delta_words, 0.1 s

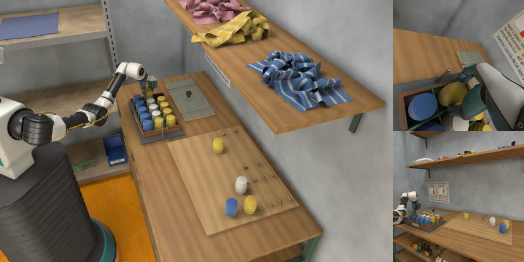R -273 1014 1522, 0 100 1, 43 -1 90, 44, tips 15 15 124, 24 75 126, 7 74 125, -10 43 56, -22 42 51. Base. Camera 1116, 0 65 76, 100 0 0

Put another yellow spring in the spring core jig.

R down 20 tipaway 0 close 15t500515498i499492499m500492498r500500500l500500500 B500500500
